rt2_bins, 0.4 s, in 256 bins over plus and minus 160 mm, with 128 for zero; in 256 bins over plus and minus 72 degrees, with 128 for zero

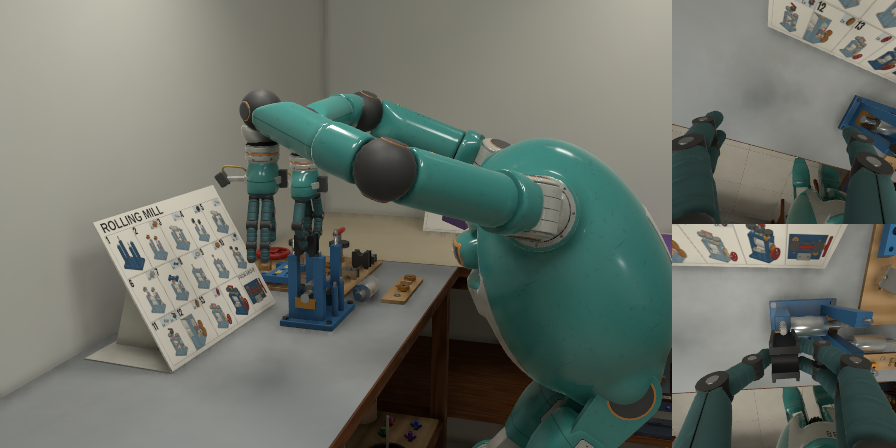R 487 6 984, -1 -3 -100, -24 -97 3, 22, tips 0 -19 145, 12 20 146, -12 20 146. L 536 230 1029, 0 0 -100, 0 -100 0, 126, tips 0 75 145, 12 -74 147, -12 -74 147. Base. Camera 313 1592 1369, 7 -97 -22, -100 -7 -1

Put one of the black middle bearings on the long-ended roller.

0 128 128 123 128 128 128 240 128 128 128 128 128 128 128 128 128 128 128 128 128 128 128 0 128 128 128 128 128 128 128 128 128 128 128 128
